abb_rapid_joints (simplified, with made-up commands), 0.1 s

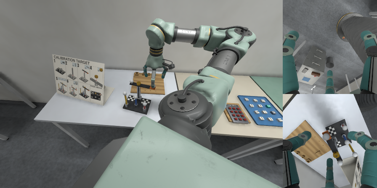R joints 68 105 -62 125 -119 115 113, 244 -504 254, -3 0 -100, 64 77 -2, 93, tips 0 -55 147, 46 27 147, -47 27 147. L joints 123 56 -86 117 -111 139 -76, 360 273 430, 0 0 -100, 0 -100 0, 142, tips 0 82 147, 71 -41 147, -71 -41 147. Torso joints 414. Base. Head -59 48. Camera 64 -69 647, 34 -57 -75, -86 -52 0
T_ROB_R: MoveAbsJ [67.9,105.4,-62.2,125.3,-119.2,114.7,113.3], v10, fine, tool0;
T_ROB_R: g_MoveTo 92.6;
T_ROB_R: Set_thumb [0.0,-55.2,146.6];
T_ROB_R: Set_index [46.2,26.6,146.8];
T_ROB_R: Set_middle [-47.2,26.9,147.1];
T_ROB_L: MoveAbsJ [123.0,55.9,-86.2,116.9,-111.1,138.6,-76.1], v10, fine, tool0;
T_ROB_L: g_MoveTo 142.1;
T_ROB_L: Set_thumb [0.0,82.0,146.6];
T_ROB_L: Set_index [71.1,-41.0,146.5];
T_ROB_L: Set_middle [-71.1,-41.0,146.5];
Set_torso [413.8];
Set_base [0.0,0.0,0.0];
Set_head [-58.8,48.2];

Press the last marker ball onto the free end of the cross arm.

T_ROB_R: MoveAbsJ [70.2,104.6,-55.3,133.1,-118.1,123.6,117.9], v400, fine, tool0;
T_ROB_R: g_MoveTo 141.1;
T_ROB_R: Set_thumb [0.0,-82.2,146.6];
T_ROB_R: Set_index [71.2,40.6,146.8];
T_ROB_R: Set_middle [-71.2,40.9,147.1];
